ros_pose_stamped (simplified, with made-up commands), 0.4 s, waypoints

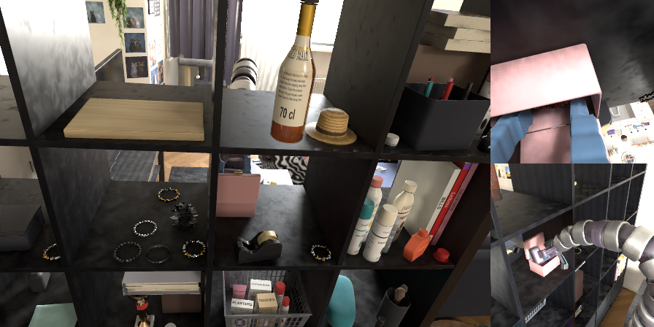R 421 378 49, 47 51 -72, -69 72 6, 61. Camera 1086 867 660, -69 -52 -51, -64 76 9
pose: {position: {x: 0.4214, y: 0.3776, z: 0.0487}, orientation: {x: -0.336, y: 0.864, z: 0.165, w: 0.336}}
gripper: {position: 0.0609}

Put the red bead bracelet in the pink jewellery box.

pose: {position: {x: 0.4258, y: 0.3814, z: 0.0244}, orientation: {x: -0.339, y: 0.878, z: 0.155, w: 0.301}}
gripper: {position: 0.0711}
